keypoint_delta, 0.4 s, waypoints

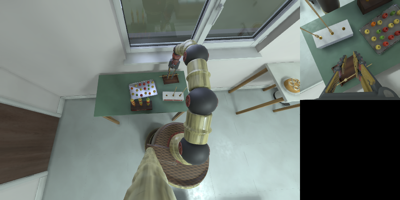R 204 934 609, -11 95 -31, -93 1 36, 24. Base. Camera 1083, 0 93 36, 100 0 0

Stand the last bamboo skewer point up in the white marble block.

R491503501507513549527512580 B500500500
